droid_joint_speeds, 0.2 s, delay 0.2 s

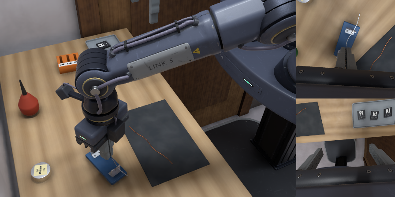R joints -21 21 3 95 -20 73 31, 430 -114 234, 0 0 -100, 0 -100 0, 110. L joints -2 61 9 55 -30 69 -39, 635 151 58, 0 0 -100, -85 -53 0, 1. Torso joints 485. Camera 728 575 631, -30 -66 -69, -91 41 1

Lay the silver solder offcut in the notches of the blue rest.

[0.00, 0.00, 0.00, 0.00, 0.00, 0.00, 0.00, 0.00, 0.01, 0.05, -0.01, -0.01, -0.01, -0.05, 0.00, 0.95, 0.000]
